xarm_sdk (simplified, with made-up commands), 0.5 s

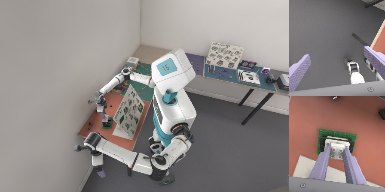R 543 -246 921, 1 0 -100, -20 -98 0, 30. L 532 255 1148, 0 0 -100, 0 -100 0, 128. Base. Camera 400 601 2029, -17 -67 -73, -98 21 4
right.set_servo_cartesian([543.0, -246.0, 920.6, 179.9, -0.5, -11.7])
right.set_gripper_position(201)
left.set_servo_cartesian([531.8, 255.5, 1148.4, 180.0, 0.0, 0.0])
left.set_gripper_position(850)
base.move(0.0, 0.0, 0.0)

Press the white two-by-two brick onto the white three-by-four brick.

right.set_servo_cartesian([542.5, -246.5, 908.6, 179.9, -0.4, -12.2])
right.set_gripper_position(1)
base.move(0.1, 0.1, 0.0)
